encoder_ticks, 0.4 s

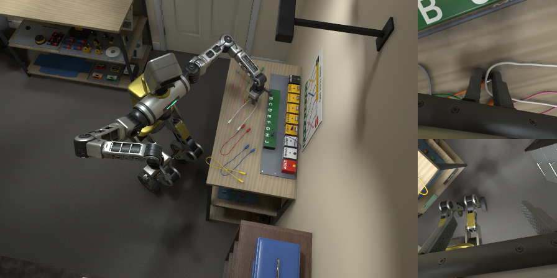R joints -8 126 31 107 -50 97 -148, 339 -318 335, 0 0 -100, 0 -100 0, 110. L joints 85 94 -104 101 -93 71 7, 322 505 12, 0 0 -100, -1 -100 0, 18. Torso joints 325. Base. Camera 836 -627 1634, -30 39 -87, 77 64 3
1962,3477,2403,3271,1484,3149,369,110,3020,3117,863,3196,986,2861,2125,18,325,0,0,2048

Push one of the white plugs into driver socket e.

1963,3477,2403,3271,1483,3149,368,110,3029,3124,880,3214,986,2886,2137,18,325,0,0,2048
